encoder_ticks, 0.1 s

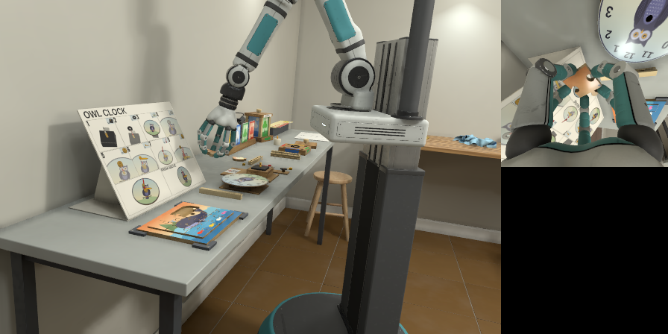R joints -3 19 134 -2 11 -81, 503 24 122, 28 1 -96, 6 100 2, 49, tips 0 -34 147, 29 -9 146, 19 26 146, -19 26 147, -31 -10 146. Torso joints 720. Base. Camera 438 1345 388, -5 -97 -23, -100 3 6
2011,2268,3567,2021,2172,1128,49,0,-34,147,29,-9,146,19,26,146,-19,26,147,-31,-10,146,720,0,0,2048

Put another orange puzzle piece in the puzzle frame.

1938,2285,3541,2048,2172,1059,35,0,-30,146,27,-9,146,18,23,146,-19,23,146,-28,-10,145,720,0,0,2048
